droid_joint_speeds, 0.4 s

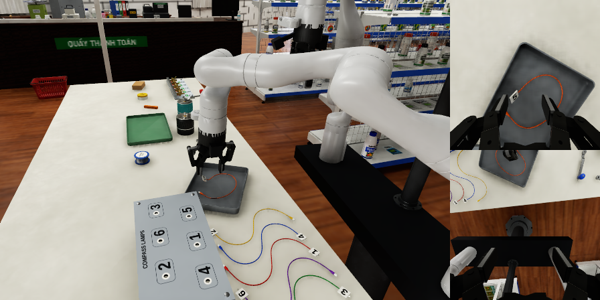R joints 36 9 -1 75 0 96 143, 363 -99 304, 0 0 -100, 0 -100 0, 85. L joints 21 59 -32 41 21 79 42, 630 -57 60, 2 -15 -99, -99 -11 0, 56. Camera 737 670 528, -18 -86 -48, -98 19 2

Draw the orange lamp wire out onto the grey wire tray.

[0.00, 0.00, 0.00, 0.00, 0.00, 0.00, 0.00, 0.00, 0.00, 0.00, 0.00, -0.01, 0.00, 0.01, 0.00, 0.29]
